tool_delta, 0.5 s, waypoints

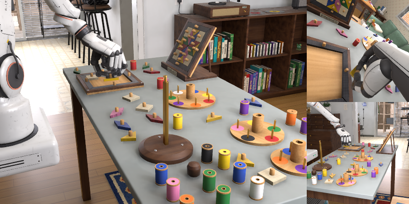R -172 430 1331, 5 100 -1, 100 -5 -8, 0, tips 25 50 154, 26 78 156, 9 62 90, -14 59 80, -31 59 73. Base. Camera 1246, -1 37 93, 100 1 0

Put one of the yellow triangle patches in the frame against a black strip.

R548496515500502497500t501504498i501496497m500501500r500502500l500501499 B500501500
